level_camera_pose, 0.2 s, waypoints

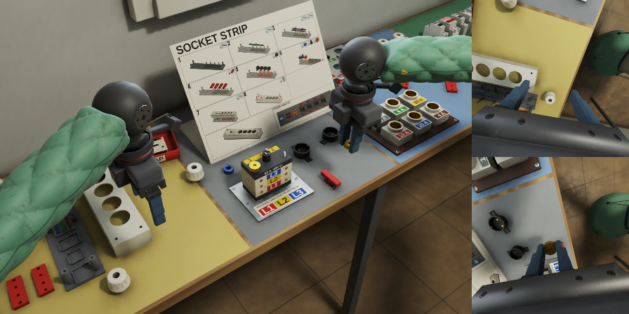R 220 645 748, 0 100 0, 48 0 -88, 22. L -191 590 539, 0 100 0, 55 0 -83, 80. Camera 747, -3 67 74, 100 5 0
R555661437500600500548500412022 L452647385500600500555500417080

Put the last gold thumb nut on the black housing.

R549658436500600500580500440000 L452648385500600500555500417080
